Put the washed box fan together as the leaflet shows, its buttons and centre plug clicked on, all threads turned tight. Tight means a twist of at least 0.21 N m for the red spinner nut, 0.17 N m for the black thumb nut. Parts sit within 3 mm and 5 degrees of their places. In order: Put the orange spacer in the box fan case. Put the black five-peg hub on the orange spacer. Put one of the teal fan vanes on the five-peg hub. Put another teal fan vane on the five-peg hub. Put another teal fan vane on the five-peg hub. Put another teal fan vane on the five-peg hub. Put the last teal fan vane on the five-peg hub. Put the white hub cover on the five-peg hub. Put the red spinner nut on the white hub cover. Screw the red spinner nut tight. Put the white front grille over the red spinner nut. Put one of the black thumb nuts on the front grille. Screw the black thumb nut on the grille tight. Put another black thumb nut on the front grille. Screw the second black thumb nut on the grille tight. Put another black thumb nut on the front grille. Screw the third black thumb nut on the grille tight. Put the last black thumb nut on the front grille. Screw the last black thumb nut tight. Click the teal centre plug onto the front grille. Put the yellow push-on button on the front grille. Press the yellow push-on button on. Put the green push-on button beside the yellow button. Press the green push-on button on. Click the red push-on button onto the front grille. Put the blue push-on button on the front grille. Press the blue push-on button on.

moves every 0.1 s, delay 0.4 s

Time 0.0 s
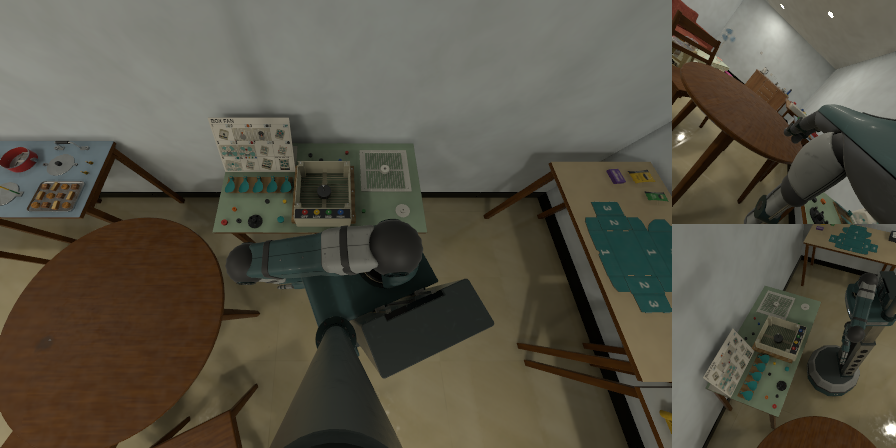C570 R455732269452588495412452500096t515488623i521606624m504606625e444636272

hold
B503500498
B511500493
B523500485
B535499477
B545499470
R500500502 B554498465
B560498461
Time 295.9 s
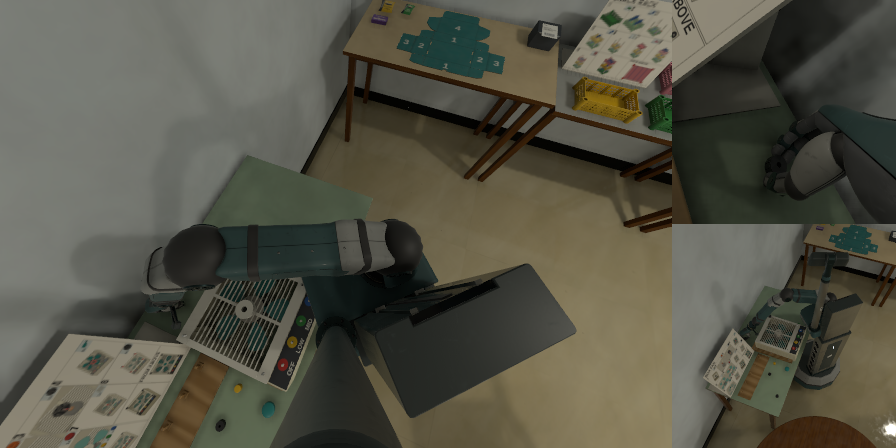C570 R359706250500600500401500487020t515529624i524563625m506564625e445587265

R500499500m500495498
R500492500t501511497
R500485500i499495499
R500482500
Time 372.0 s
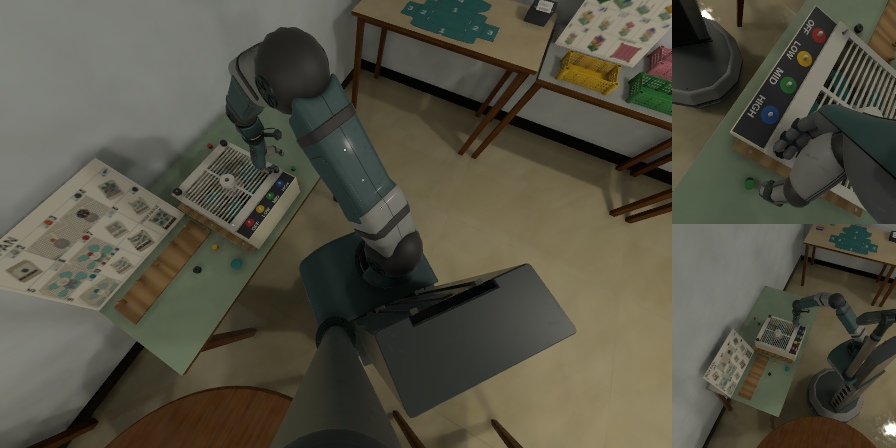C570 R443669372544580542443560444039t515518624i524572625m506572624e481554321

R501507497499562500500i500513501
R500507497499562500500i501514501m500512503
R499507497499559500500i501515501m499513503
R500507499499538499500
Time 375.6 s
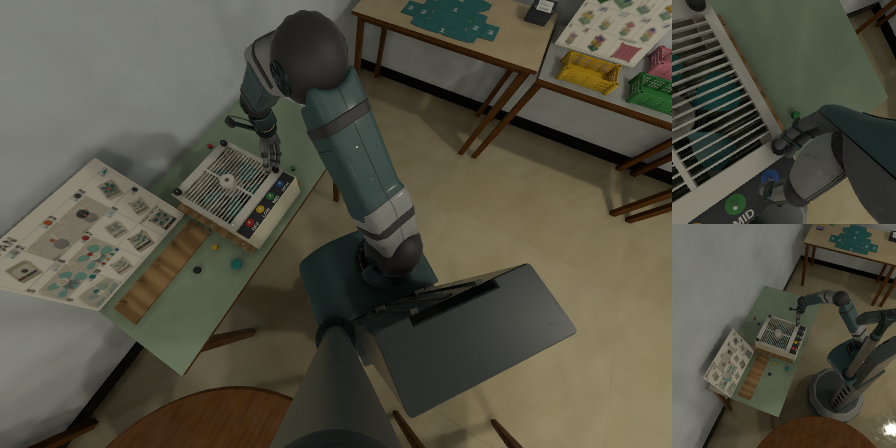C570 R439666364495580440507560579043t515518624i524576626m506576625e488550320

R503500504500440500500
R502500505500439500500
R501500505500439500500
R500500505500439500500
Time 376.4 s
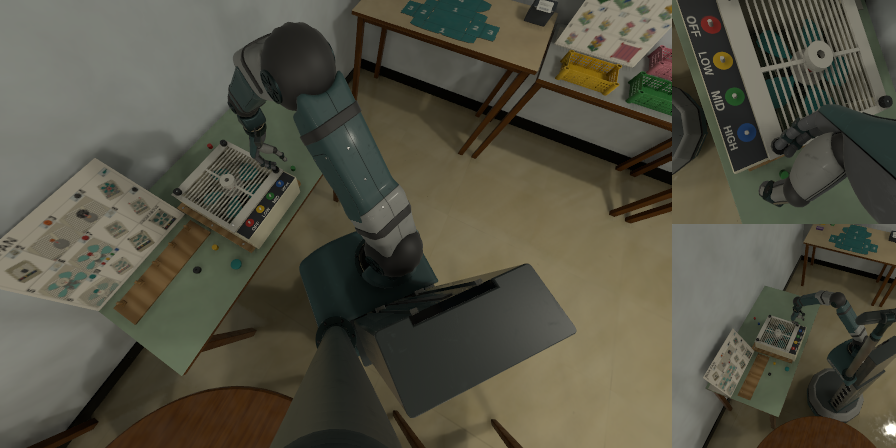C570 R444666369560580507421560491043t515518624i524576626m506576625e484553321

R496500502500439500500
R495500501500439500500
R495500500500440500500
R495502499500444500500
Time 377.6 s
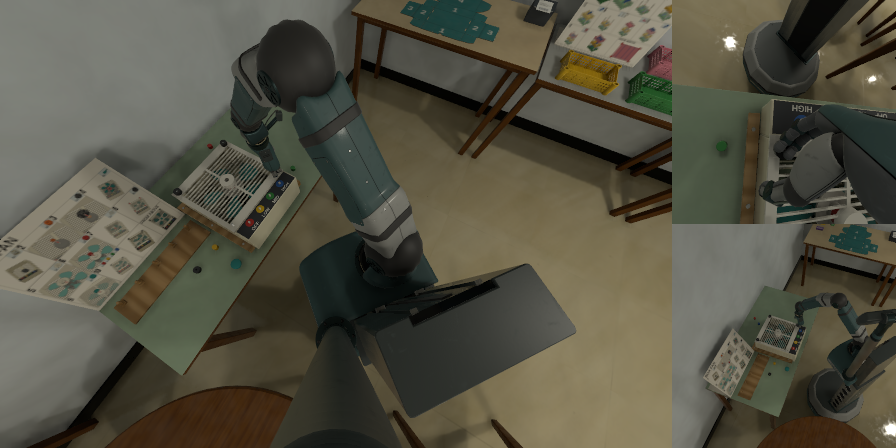C570 R438670374483580558523560424039t515518624i523571625m506572624e483551319

R503506501501537500500i500510501
R502506502500515500500i500511501m500509503
Ri500511501m500510503
Ri500512501
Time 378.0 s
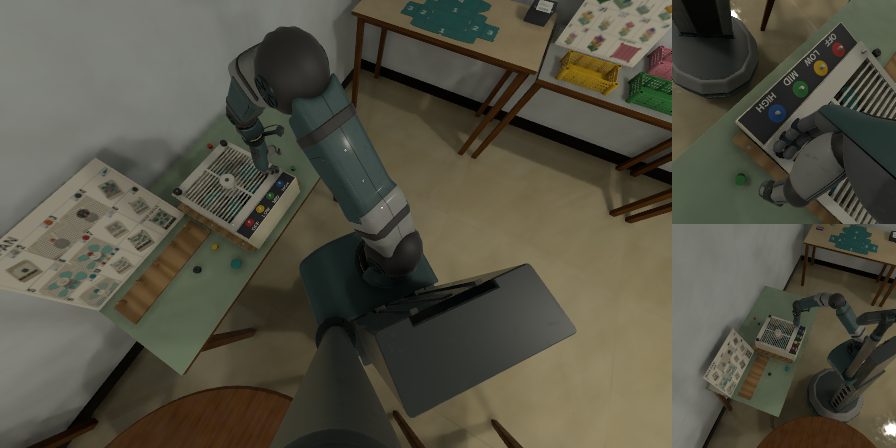C570 R442670373533580550457560433039t515518624i524571625m507572624e482553320

R501507502500505500500i500512501m500510503
R502507500500525500500i500513501m500511503
R503507499500548500500
R502507498500559500500i501514501m500512503
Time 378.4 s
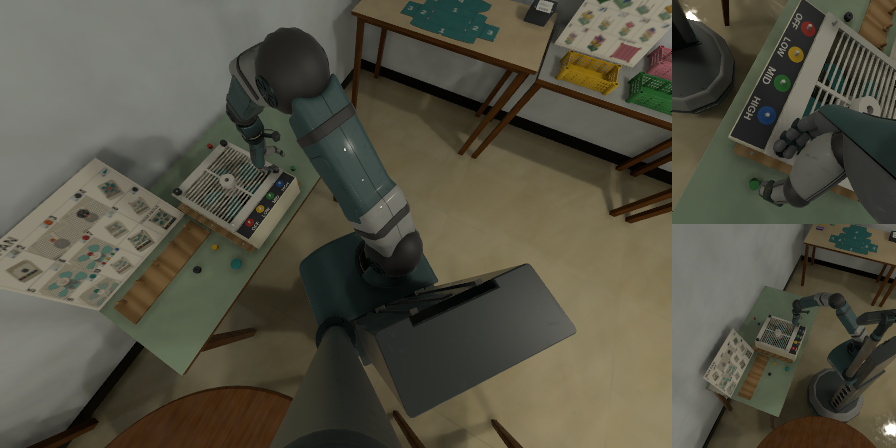C570 R443669372543580542443560444040t515518624i524573625m507573624e481554321

R501507497500562500500
R500507497500563500500i501515501m500513503
R500507497499562500500m499513503
R499507497499562500500i501516501
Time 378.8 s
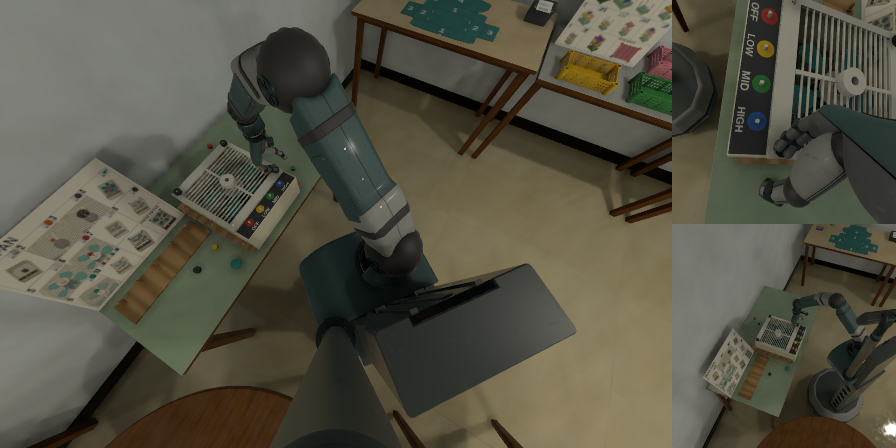C570 R444669371557580519424560475041t515518624i523573625m507574625e482554322

R497508498499562500500i501516500m499514503
R497508499499562500500
R496508499499563499500i502517500
R496508500498563499500m499515503
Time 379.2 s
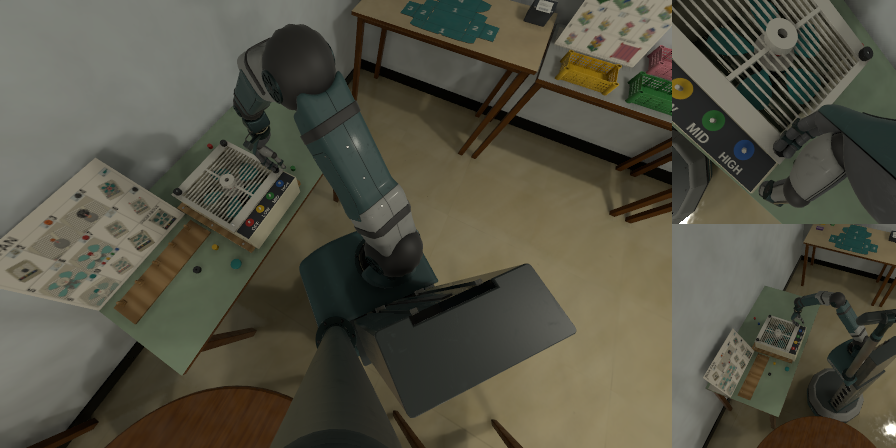C570 R443669367551580469432560543041t515518624i523574625m507574625e483554323

R496508501499562499500i503517501
R496508501499562499500m499516503
R496508502499562499500i503518500m500516502
R497508503499562499500i504517500m500516502
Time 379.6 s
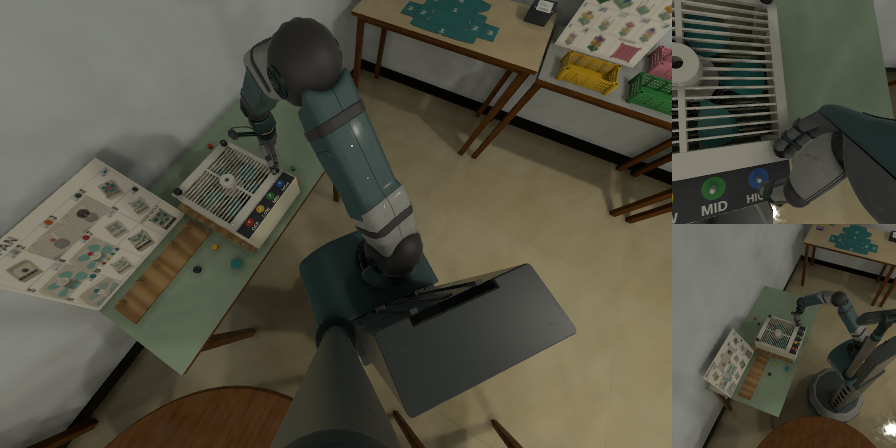C570 R439669365507580441490559580041t515518624i523574625m506574625e486552323

R497509504499562500500i504517500m500516502
R498509504499562500500i504517500m500516502
R499509505499562500500
R500509505499561500500
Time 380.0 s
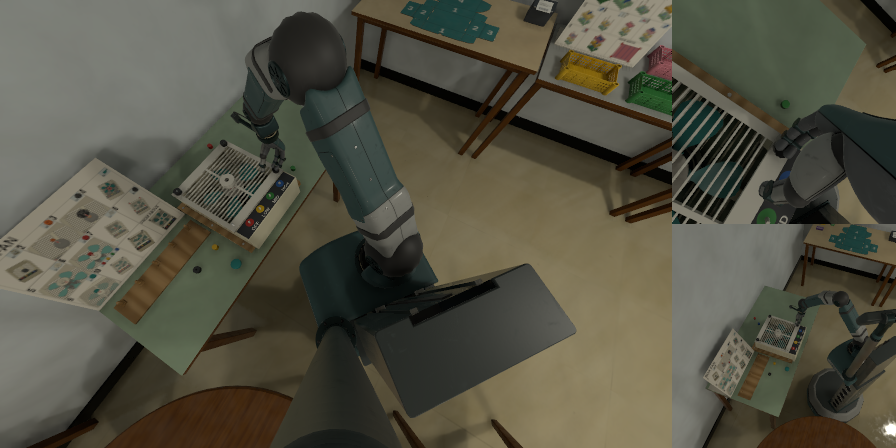C570 R436669366458580457555560558042t515518624i523575625m506575625e487550321

R501508505499557500500
R501500503499538500500i504516501
R500492501500511500500
R501492498500479500500m500511501
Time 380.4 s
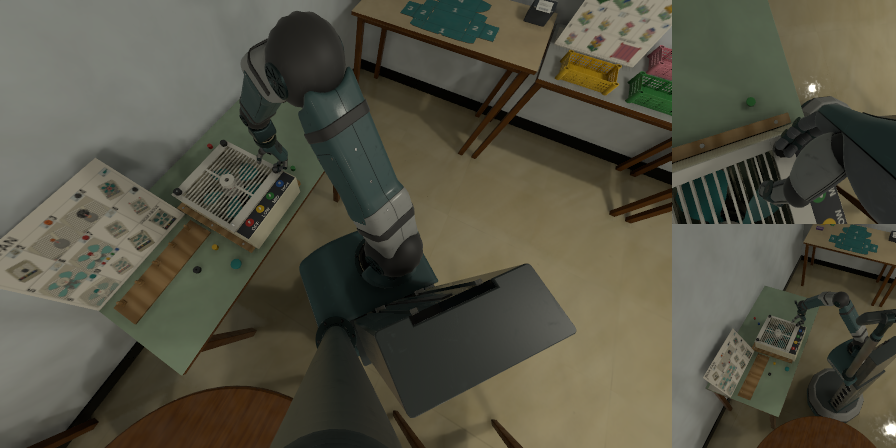C570 R434669370440580505579560494043t515518624i523576625m506576625e486549319

R500497496500454500500i502506499m500503500
R499499496500442500500i499494500m500490499
R500500496500440500500i497487500m500487498
R502500495500439501500i497487500m500489498
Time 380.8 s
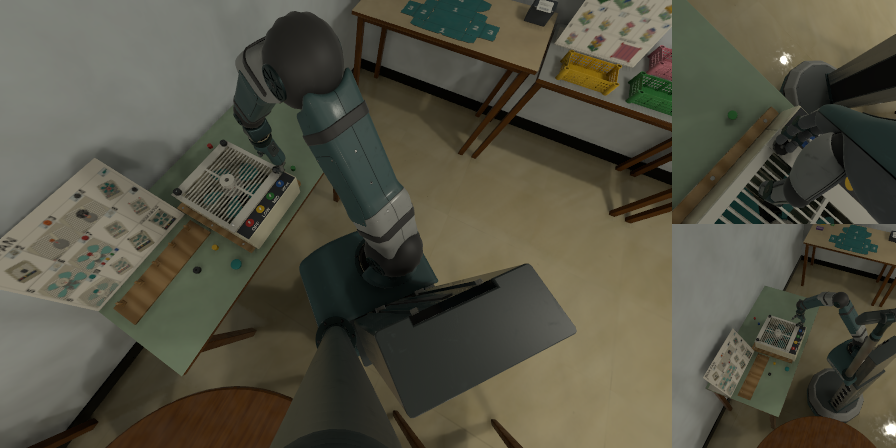C570 R435666371446580527572560465056t515518624i526588626m506589627e486548317

R503500495500439501500i498491499m500494499
R503500496500439500500
R504500497500439500500
R505500498500439500500
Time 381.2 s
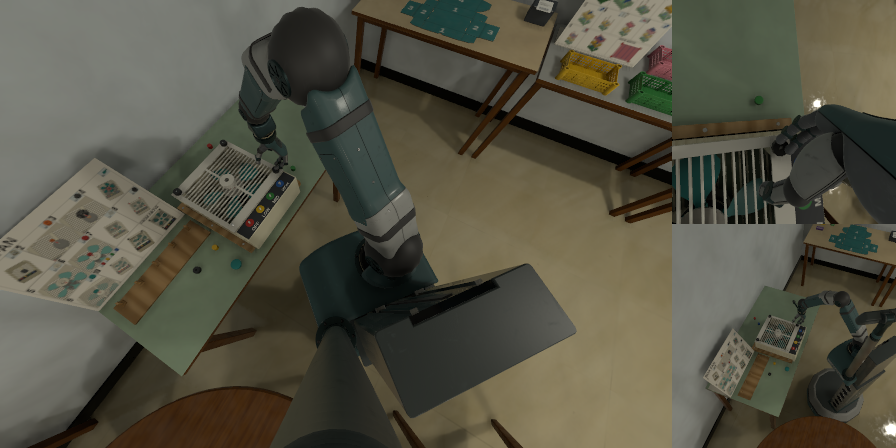C570 R435666367444580478575560529049t515518624i525583626m506580626e488548318

R506500499500440500500
R505500500500440500500
R505501501500439500500
R504500502500439500500
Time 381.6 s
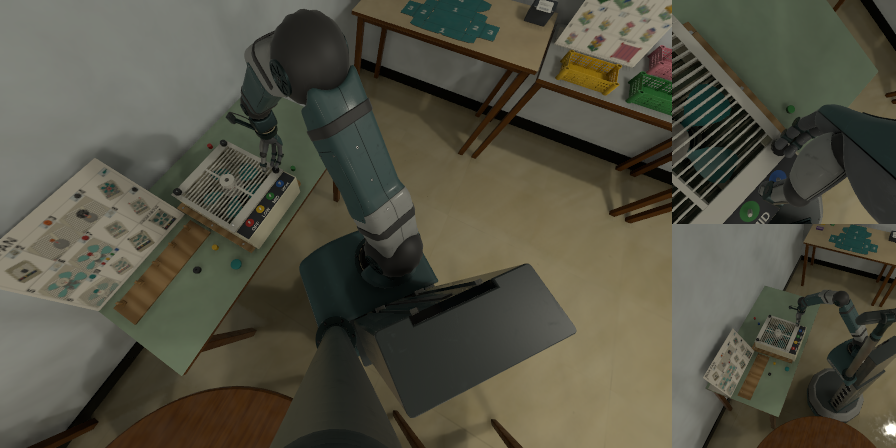C570 R438666364482580442524560576043t515518624i524576625m506576625e488549320

R504500503500439500500
R503500504500440500500
R503500505500440500500
R501500505500439500500
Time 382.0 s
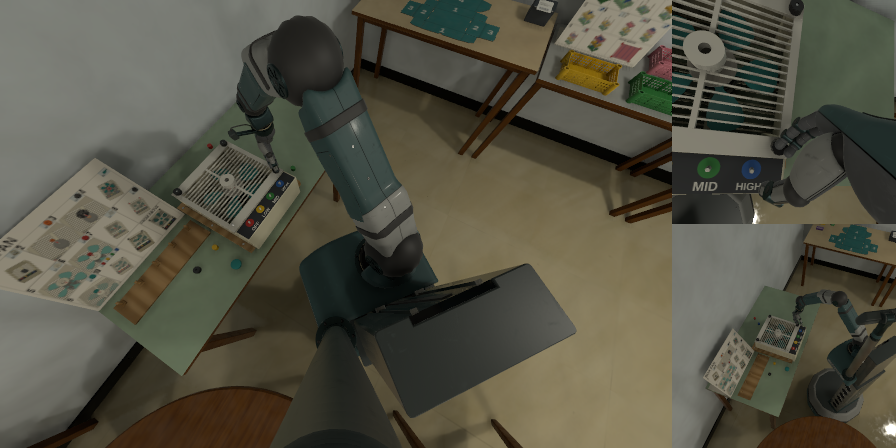C570 R442666365533580449457560567043t515518624i524576625m506576625e486551322

R500500505500439500500
R499500505500440500500
R498500505500440500500
R497500504500440500500
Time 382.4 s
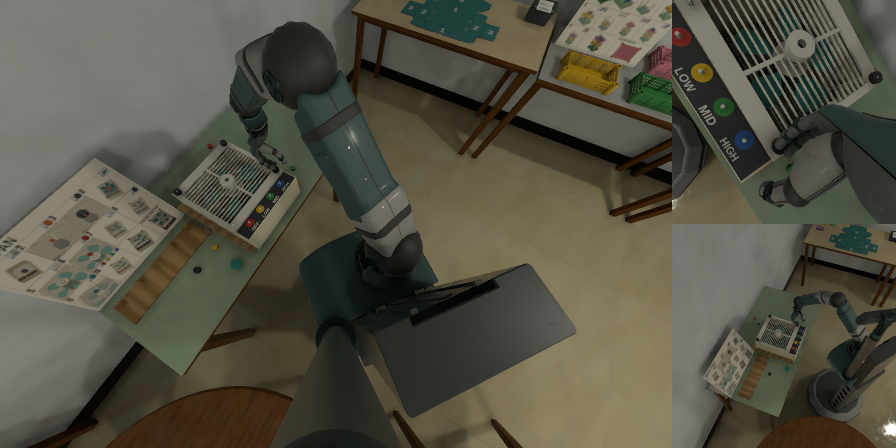C570 R444666368560580493421560509043t515518624i524576625m506576625e484553322

R497500503500439500500
R496500502500439500500
R495500501500439500500
R495500500500439500500
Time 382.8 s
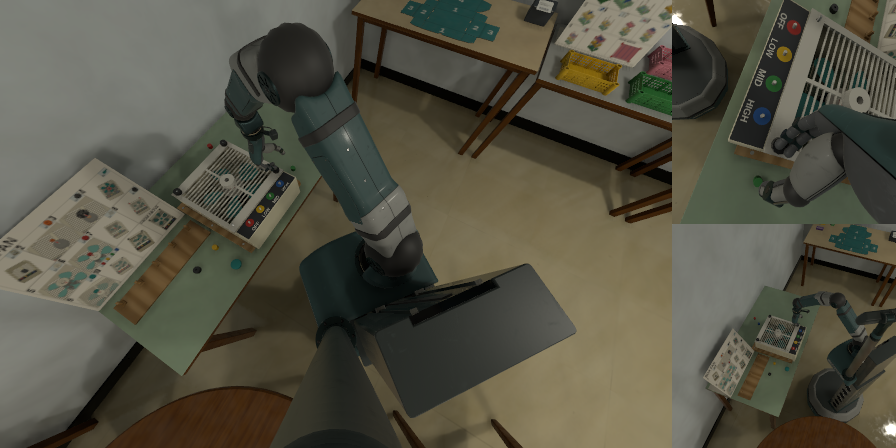C570 R443666372543580542443560444043t515518624i524576625m506576625e483552320

R495500499500444500500
R497500500500464500500
hold
R500500500500498500500
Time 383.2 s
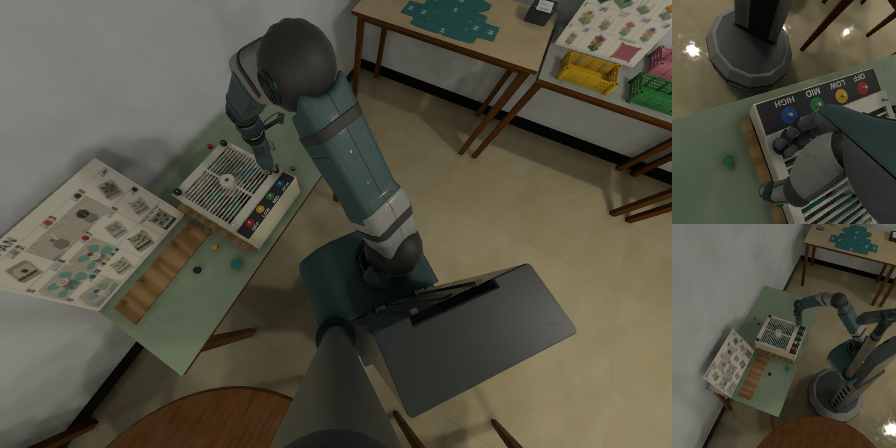C570 R439666374494580560507560421043t515518624i524576625m506576625e484550318

hold
R500501500
R500510500
R500517500500504500500
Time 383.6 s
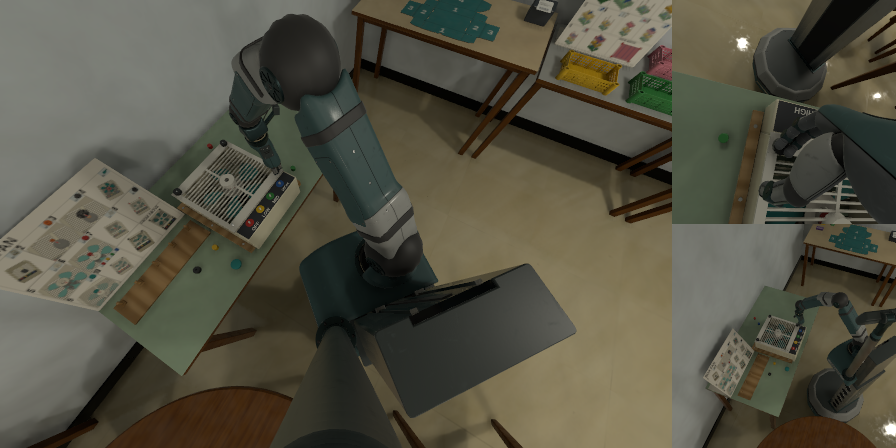C570 R437666373470580552540560431043t515518624i524576625m506576625e485549317

R502514501500525500500
R503507502500547500500
R504506503500558500500i500505501m501505502
R504506502500561500500m501506502
R505506501500562500500i500507502m501507502
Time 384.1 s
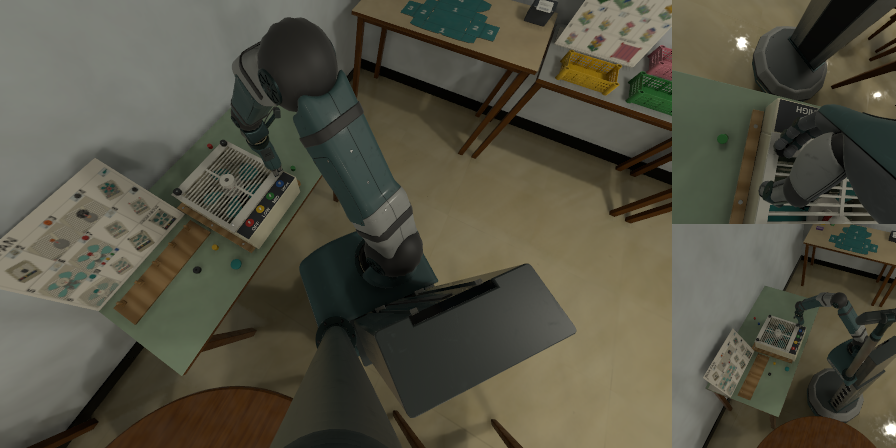C570 R437670373471580553539560430041t515518624i524574625m506574624e484550318

R505506500501562500500
R504506499501561500500i501508502m500508503
R504507498500561500500i501510501m500509503
R504507498500562500500
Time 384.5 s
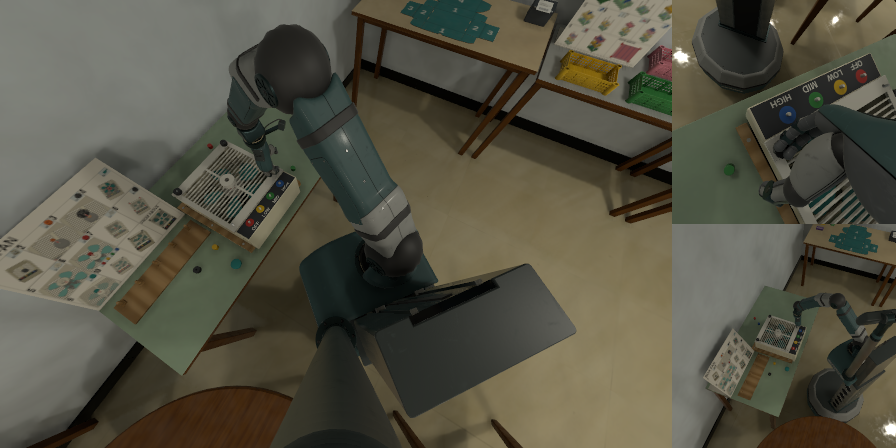C570 R441670374515580558480560422039t515518624i524572624m506572624e482553320

R503507497500562500500i501512501m500510503
R502507497500562500500i501512501m500511503
R501507497500561500500i501513501
R499507497499561500500i501514501m499512503
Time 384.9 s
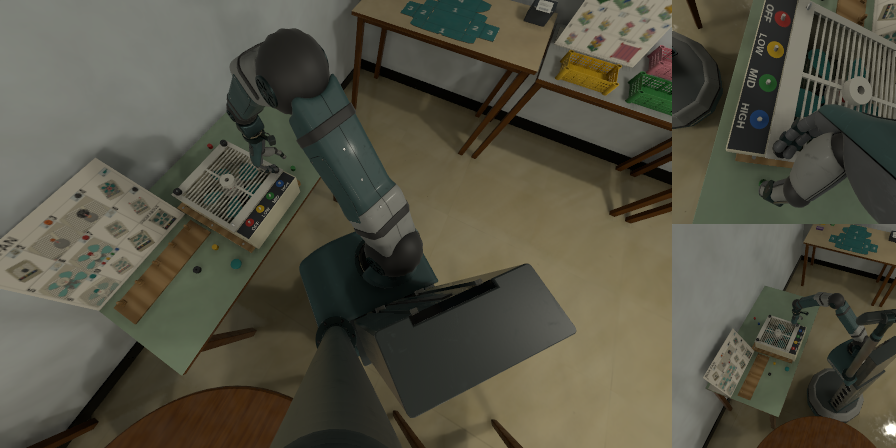C570 R443670371555580525428560466039t515518624i523572625m507573624e481555322

R498507497499562500500i501515501
R498507498499562500500i501516501m499513503
R497507498499562499500m499514503
R497507499498562499500i501517500m499515503
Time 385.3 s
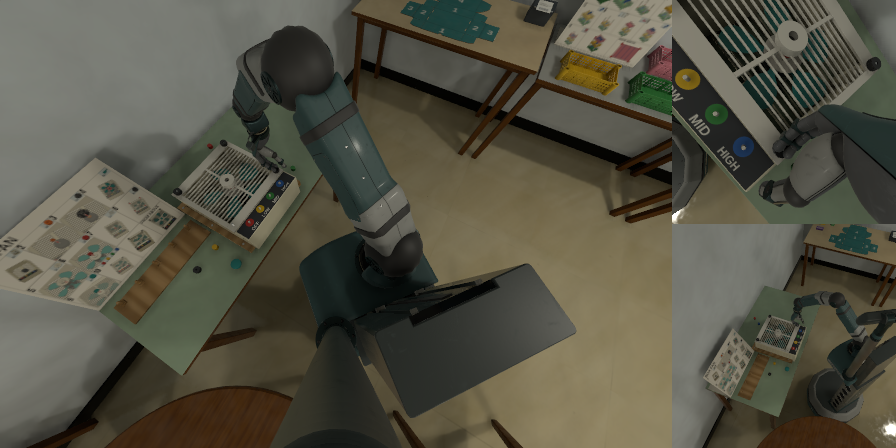C570 R443670367554580474428560535039t515518624i524572625m507573624e483554324

R496507500498562499500i502518500
R497507501499562499500i502518500m500516503
R497507502499562500500i503518500
R497508503499562500500m500516503
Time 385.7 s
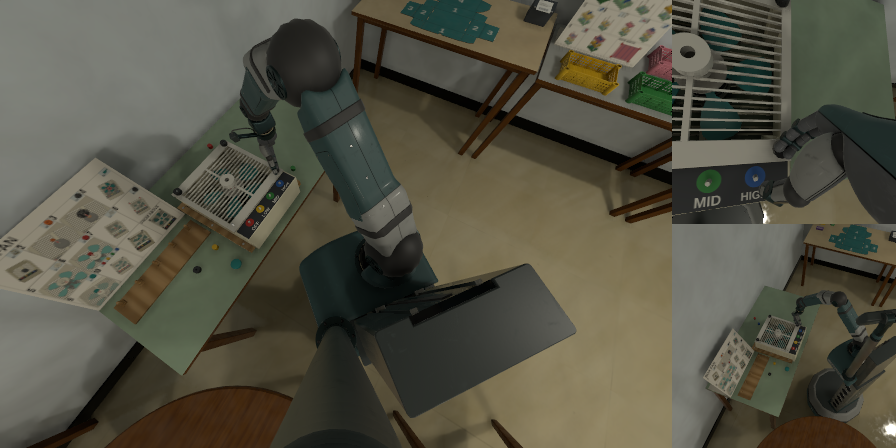C570 R440670365513581442481559578040t515518624i523572625m506573625e486552323

R498508504499562499500m500516503
R499508504498562499500i503517501m501516503
R499508505499562500500m501517503
R500509505500561500500i503517501
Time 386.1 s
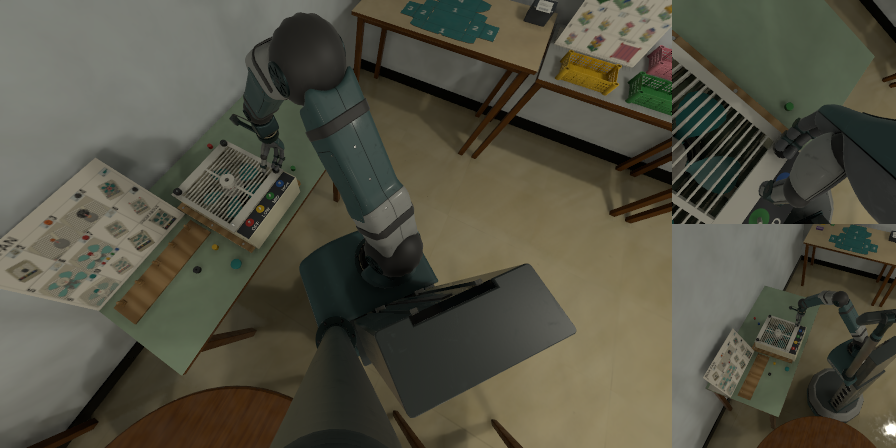C570 R436670366463580453548560564041t515518624i523575625m506574625e487550321

R501508505499557500500m501516502
R501500503499537500500i504516500
R501492501500511500500
R501493498500478500500
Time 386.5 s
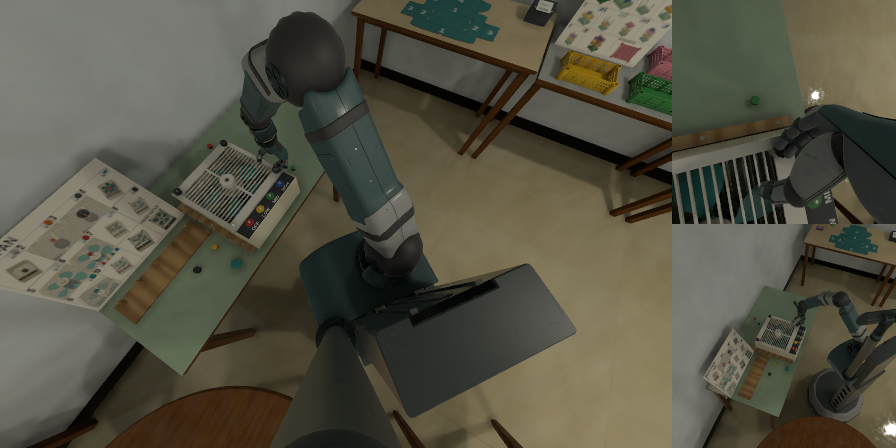C570 R434669369440580499580560502043t515518624i523576625m506576626e486549319

R500497496500453500500i501505500m500504500
R499499495500442500500i498490500m500493499
R500500495500440500500i497486500m500488498
R502500495500439500500i497487500m500488498
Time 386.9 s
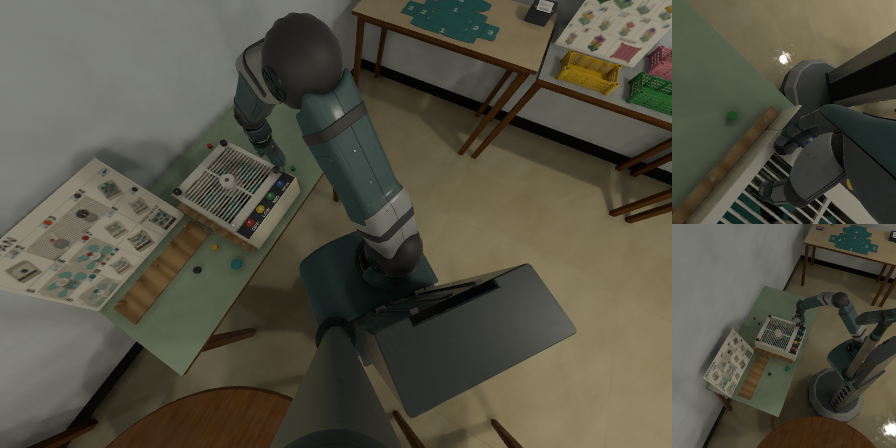C570 R435667371447580529570560461053t515518624i526586626m507586627e486548317

R503500496500439500500
R503500496500439501500
R504500497500440500500
R505500498500440500500
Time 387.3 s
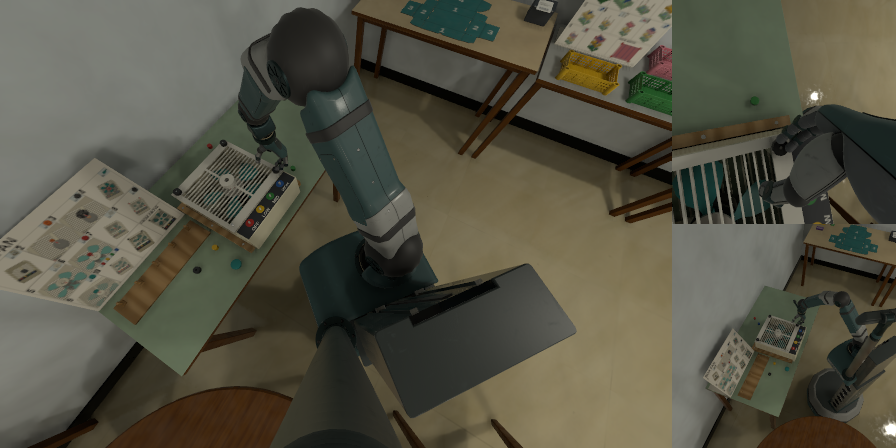C570 R435666368442580484577560520051t515518624i525583626m507584627e488548318

R506500499500440500500
R505500500500439500500
R505500501500439500500
R505500502500439500500
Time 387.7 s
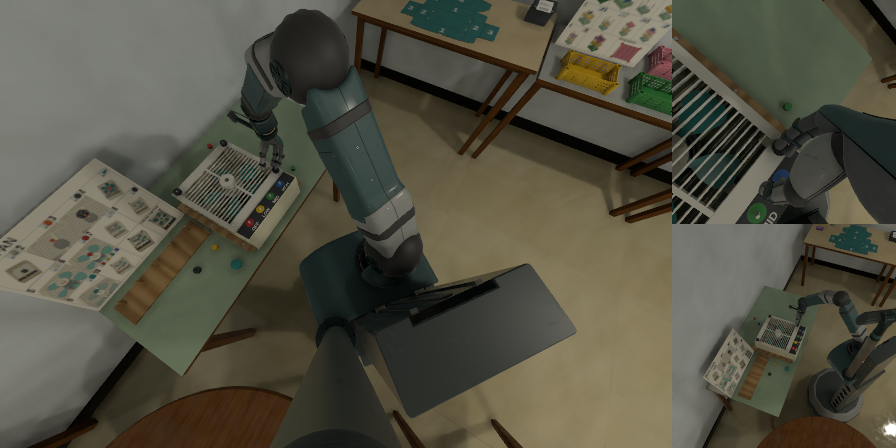C570 R437666365476580445533560573044t515518624i524576626m507577625e488549320

R505500503500440500500
R503500504500440500500
R502500505500439500500
R501500505500439500500
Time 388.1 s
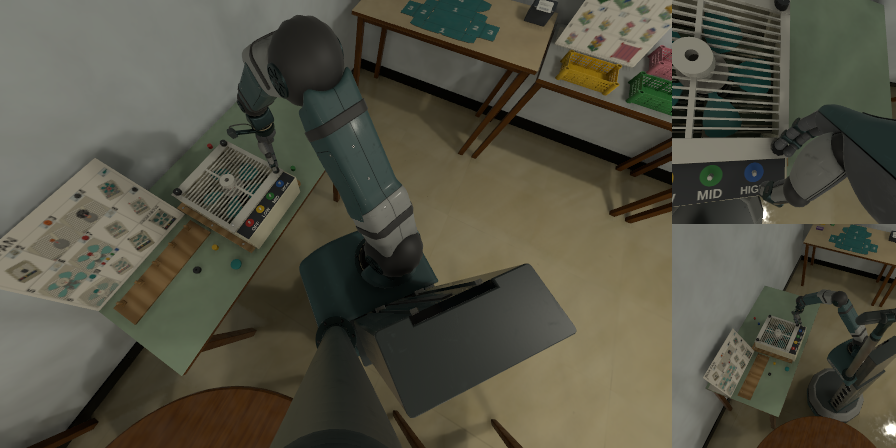C570 R442666365527580446464560571044t515518624i524576626m507577625e486552322

R500500505500444500500
R500500503500464500500
hold
R500500501500498500500
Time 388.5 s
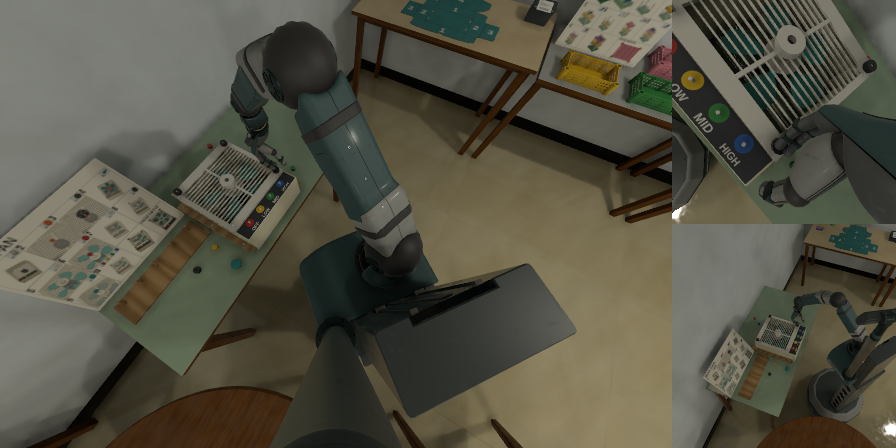C570 R444666368559580487422560517044t515518624i524576626m507577625e484553322

hold
R500500500500496500500
R499500501500476500500
R498500503500453500500
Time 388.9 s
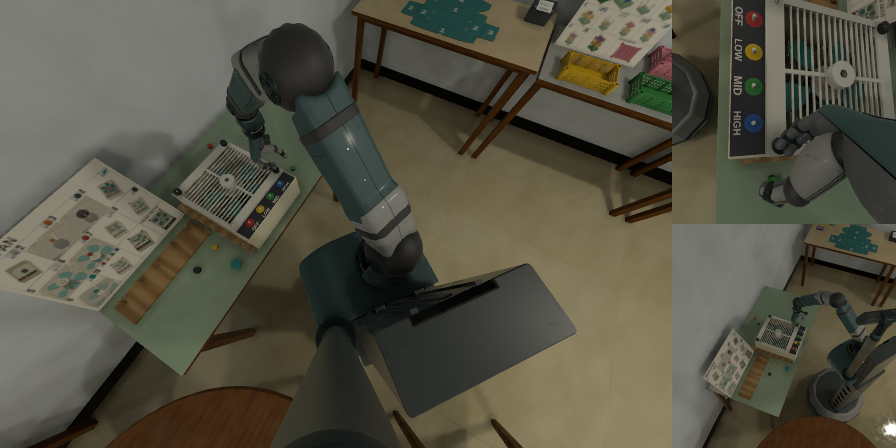C570 R444666370557580519424560475044t515518624i524576626m507577625e483553321

R497500504500442500500
R497500503500440500500
R496500502500440500500
R495500501500440500500
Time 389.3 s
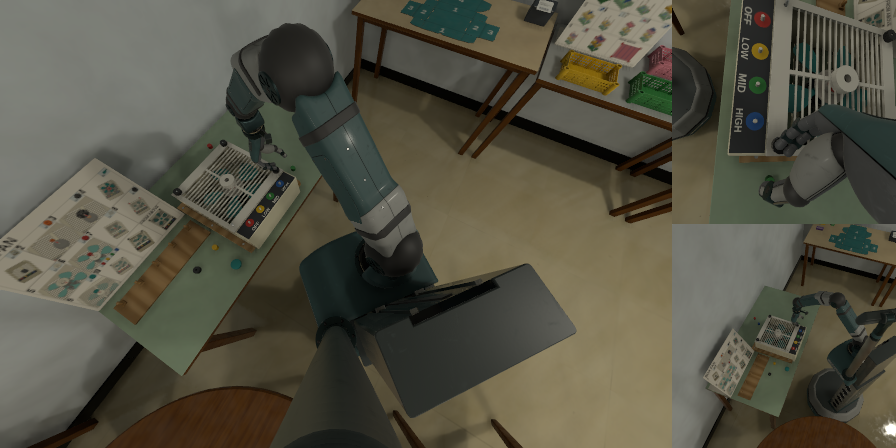C570 R444666371554580527429560464044t515518624i524576626m507577625e483553320

R495500500500439500500
R495502499500443500500
R497510499500464500500
R499517500500490500500
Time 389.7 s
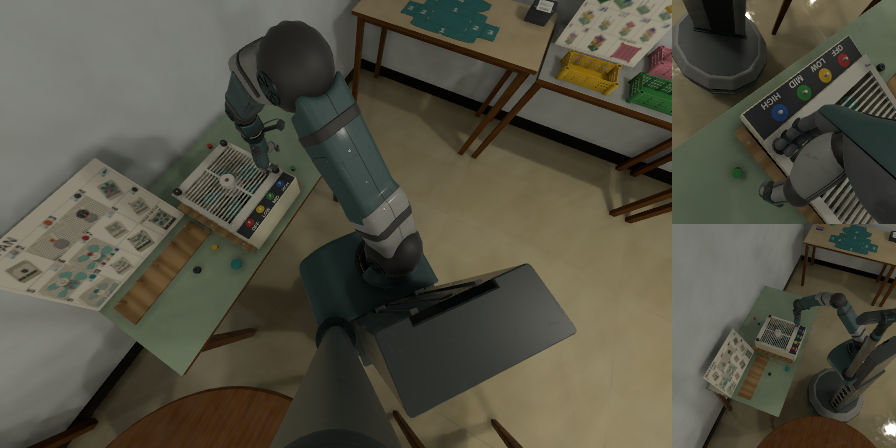C570 R441667374515580558481560423044t515518624i524576626m507577625e484551318

R502513501500522500500
R503508502500547500500m500502501
R503507503500559500500i501505501m500504502
R504506502500562500500i501507501m500505502
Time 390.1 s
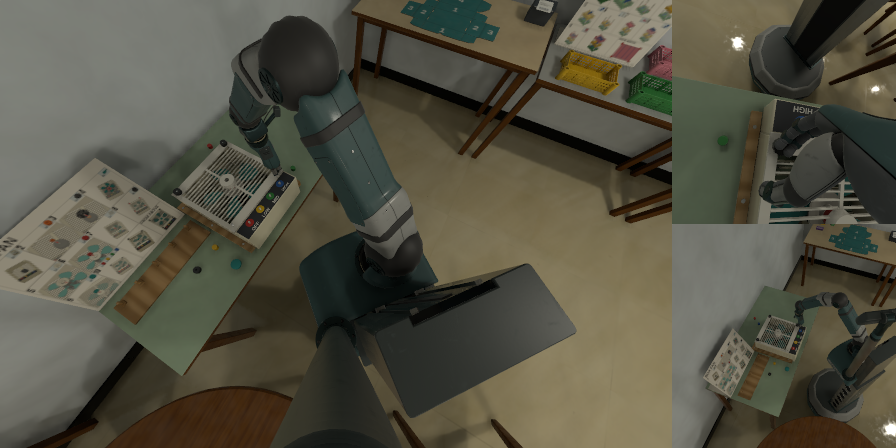C570 R437668373471580553538560430044t515518624i524576626m507577625e484550318

R504506502501562500500i501508501m500506503
R505506501501562500500i501509501m500507503
R505506500501562501500i501510501m500508503
R504507499501562500500m499509502
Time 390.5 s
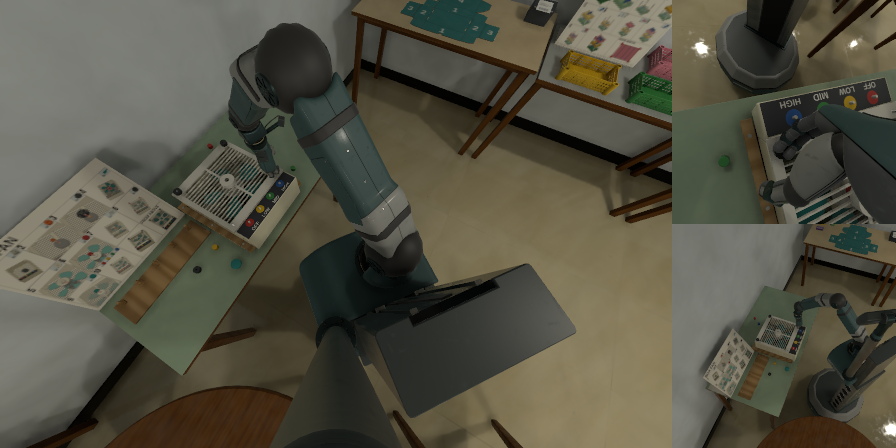C570 R440670373502580560498560420039t515518624i523571625m507572624e482552319

R503507498500562500500i501510500
R502507497500562500500i501511500m499510502
R501507497500562500500i502512501
R501506497500562500500i502513501m499512503
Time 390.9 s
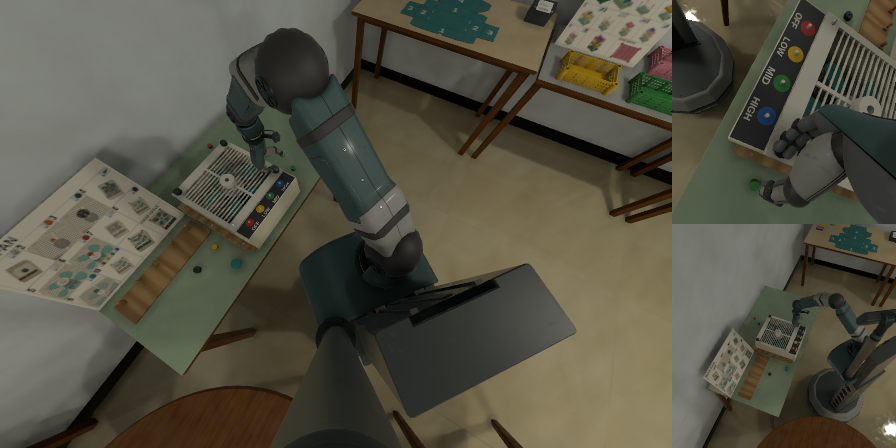C570 R443670372548580537437560451040t515518624i523572625m507573625e481554321

R499506497499562500500
R498507497499562500500i501514501m499513503
R497507498499563500500
R497507499499563499500i501515502m500514503
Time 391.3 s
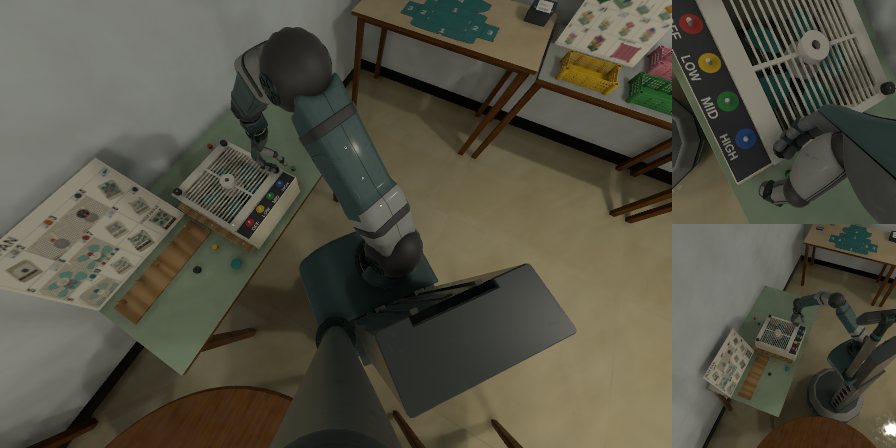C570 R444670368558580487422560518040t515518624i524573624m506572624e482555323

R497507500498562499500
R496507501498562499500i502516502m500515504
R496507501499563499500i502517501m500515503
R496507502499562500500i502518500m500516503
